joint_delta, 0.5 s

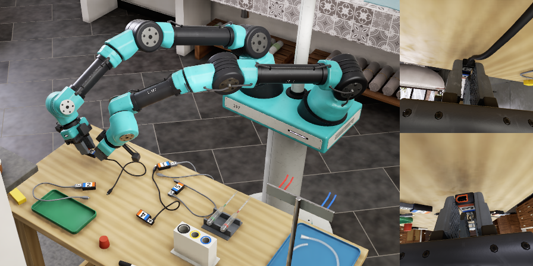R joints 16 61 53 8 75 -119, 733 -400 52, -11 49 -87, -98 -21 1, 24. L joints -36 84 41 12 40 -51, 723 -338 54, 12 -56 -82, 98 22 0, 15. Camera 1722 921 1362, -61 -50 -61, -63 77 0

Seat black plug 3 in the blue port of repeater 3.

R500500501502501499476 L503494513509488488485
